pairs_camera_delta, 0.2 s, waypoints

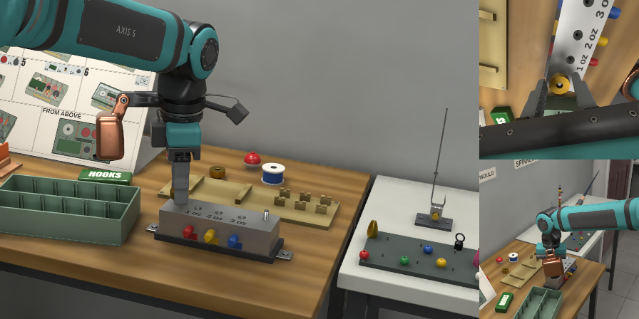R -92 48 1193, -5 92 39, 16 39 -91, 39. Camera 581, 6 -92 -39

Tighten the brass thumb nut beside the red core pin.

position x=+0 y=+0 z=+0 rotation rx=+0.4 ry=-6.9 rz=-2.9 grip=-13
